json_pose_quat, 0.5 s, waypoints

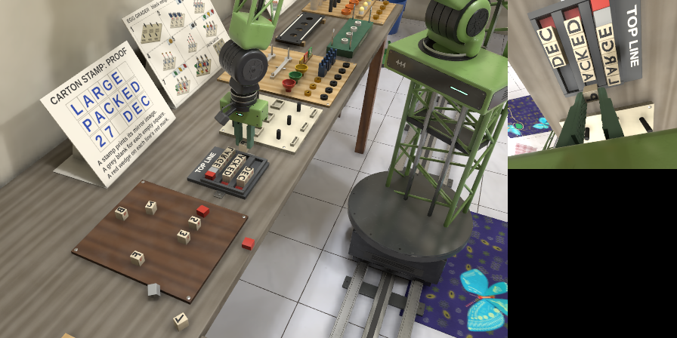R 757 -91 873, 0 0 -100, 46 -89 0, 21. Base. Camera 1324 701 1611, -46 -61 -64, -80 60 0
{"arm": {"position": [0.757, -0.091, 0.873], "rotation": [0.000, -0.971, -0.239, 0.001], "gripper": 0.021}, "base": [0.000, 0.000, 0.000]}

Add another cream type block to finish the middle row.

{"arm": {"position": [0.758, -0.090, 0.858], "rotation": [0.000, -0.971, -0.238, 0.001], "gripper": 0.011}}
